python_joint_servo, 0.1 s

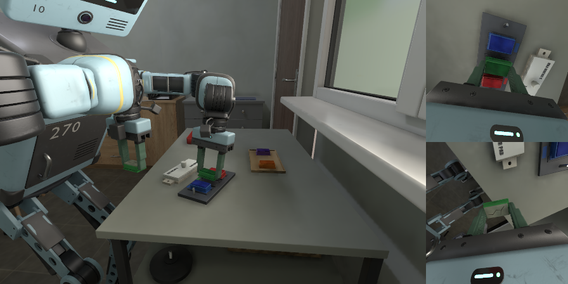R joints 126 25 -89 131 93 -89 29, 334 -58 89, -1 1 -100, 98 -21 -1, 49. L joints 121 18 -92 88 95 -84 -33, 518 31 45, -11 -10 -99, -97 21 8, 49. Torso joints 309. Base. Camera 697 -515 320, -28 91 -31, 96 29 -2
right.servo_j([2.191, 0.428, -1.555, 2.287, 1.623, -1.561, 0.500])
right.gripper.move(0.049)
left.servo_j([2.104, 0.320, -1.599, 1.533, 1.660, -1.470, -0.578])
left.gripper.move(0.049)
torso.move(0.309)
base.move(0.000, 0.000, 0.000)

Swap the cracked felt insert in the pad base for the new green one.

right.gripper.move(0.045)
left.servo_j([2.089, 0.322, -1.605, 1.531, 1.646, -1.459, -0.582])
left.gripper.move(0.044)
